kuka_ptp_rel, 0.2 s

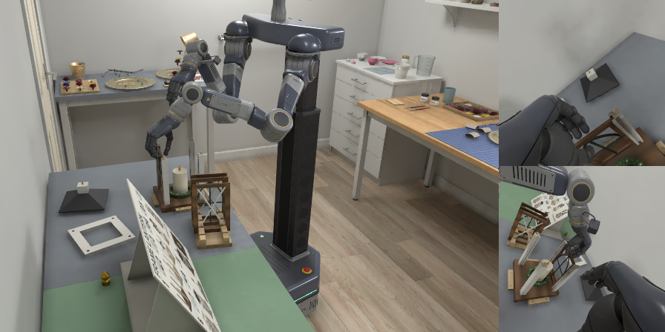R joints -37 41 22 119 2 -111 -20, 454 -26 1139, 17 12 -98, 81 56 21, 96, tips 15 -10 124, 21 104 125, 4 104 125, -12 104 122, -27 101 104. L joints 28 63 -56 73 46 -74 12, 641 141 1040, -2 -2 -100, -95 31 1, 18, tips 15 -30 124, 21 -63 125, 4 -63 125, -12 -64 122, -28 -66 110. Torso joints 661. Base. Camera 1233 1448 1647, -54 -73 -42, -81 59 2

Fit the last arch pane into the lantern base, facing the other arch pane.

R: GRIP(95.5)
L: PTP_REL {A1 -0.39, A2 1.76, A3 1.09, A4 0.13, A5 0.89, A6 -1.87, A7 0.17}
